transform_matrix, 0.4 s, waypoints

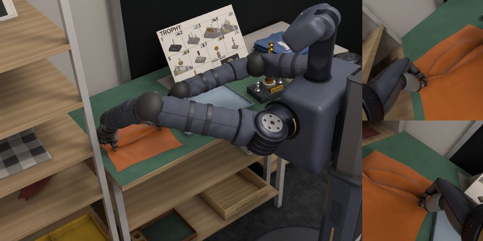R 620 161 804, 1 17 -99, 98 -18 -2, 0, tips 15 40 125, 16 53 126, 7 45 64, -10 43 57, -21 42 52. L 657 361 804, -3 -8 -100, -98 18 1, 0, tips 15 -38 125, 17 -52 126, 7 -44 69, -10 -40 61, -21 -40 55. Base. Camera -546 1112 1918, 59 -55 -59, -71 -70 -6
right matrix: 0.185 0.983 0.013 0.620 0.968 -0.185 0.172 0.161 0.171 -0.020 -0.985 0.804; gripper: 0.000; thumb: 0.015 0.040 0.125; index: 0.016 0.053 0.126; middle: 0.007 0.045 0.064; ring: -0.010 0.043 0.057; little: -0.021 0.042 0.052
left matrix: -0.183 -0.983 -0.029 0.657 -0.979 0.185 -0.084 0.361 0.088 0.013 -0.996 0.804; gripper: 0.000; thumb: 0.015 -0.038 0.125; index: 0.017 -0.052 0.126; middle: 0.007 -0.044 0.069; ring: -0.010 -0.040 0.061; little: -0.021 -0.040 0.055
base: 0.000 0.000 0.000

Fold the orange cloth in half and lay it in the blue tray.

right matrix: 0.185 0.983 0.014 0.620 0.968 -0.184 0.173 0.161 0.172 -0.018 -0.985 0.813; thumb: 0.018 0.071 0.110; index: 0.022 0.022 0.110; middle: 0.007 0.045 0.063; ring: -0.011 0.044 0.056; little: -0.021 0.041 0.052
left matrix: -0.189 -0.981 -0.035 0.657 -0.979 0.191 -0.077 0.361 0.082 0.020 -0.996 0.814; thumb: 0.018 -0.069 0.111; index: 0.022 -0.022 0.110; middle: 0.007 -0.044 0.064; ring: -0.010 -0.041 0.057; little: -0.021 -0.040 0.052
base: 0.000 0.001 0.000
